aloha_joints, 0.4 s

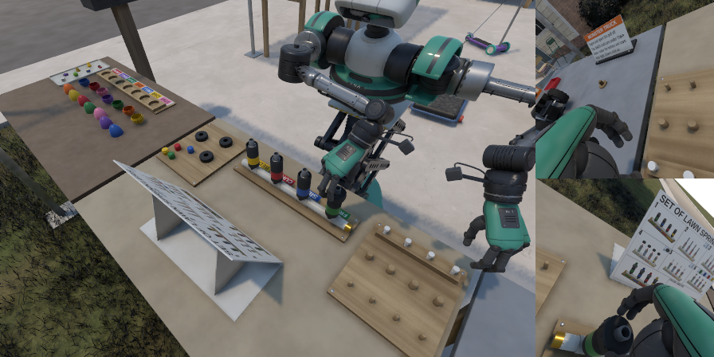R joints 109 -14 -92 67 -119 93 -85, 529 185 139, 0 0 -100, 96 -26 0, 50, tips 18 16 124, 26 79 125, 8 83 125, -9 41 57, -22 41 51. L joints 85 97 -70 112 61 -72 60, 479 511 125, -1 0 -100, -76 -65 1, 39, tips 15 -20 125, 24 -73 125, 6 -73 125, -10 -40 66, -21 -39 59. Torso joints 179. Base. Camera 991 376 699, -48 -48 -73, -67 74 -3
[1.480, 1.684, -1.226, 1.948, 1.072, -1.258, 1.051, 0.40, 0.015, -0.020, 0.125, 0.024, -0.073, 0.125, 0.006, -0.073, 0.125, -0.010, -0.040, 0.066, -0.021, -0.039, 0.059, 1.908, -0.245, -1.598, 1.168, -2.074, 1.630, -1.480, 0.52, 0.018, 0.016, 0.124, 0.026, 0.079, 0.125, 0.008, 0.083, 0.125, -0.009, 0.041, 0.057, -0.022, 0.041, 0.051, 0.179, 0.000, 0.000, 0.000]

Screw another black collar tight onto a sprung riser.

[1.481, 1.682, -1.225, 1.949, 1.071, -1.261, 1.053, 0.40, 0.015, -0.019, 0.125, 0.024, -0.074, 0.125, 0.006, -0.073, 0.125, -0.010, -0.040, 0.066, -0.021, -0.039, 0.059, 1.985, -0.183, -1.536, 1.211, -2.022, 1.685, -1.528, 0.72, 0.016, 0.005, 0.124, 0.024, 0.089, 0.125, 0.007, 0.089, 0.126, -0.010, 0.041, 0.063, -0.021, 0.039, 0.057, 0.179, 0.000, 0.000, 0.000]
